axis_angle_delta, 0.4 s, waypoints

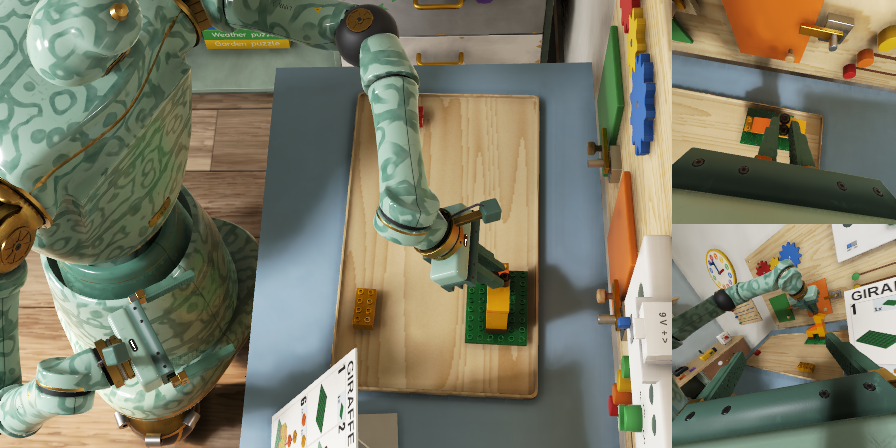R 443 -179 978, 48 88 -7, 86 -48 -17, 110. L 736 107 889, 52 26 -82, 43 -90 -2, 14. Base. Camera 1046 -554 2356, -33 37 -87, 84 53 -10

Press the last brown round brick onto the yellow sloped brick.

right position: 0.0 0.0 0.0
left position: 0.0 0.1 -0.7; gripper: 0.0
base: 0.0 0.0 0.0
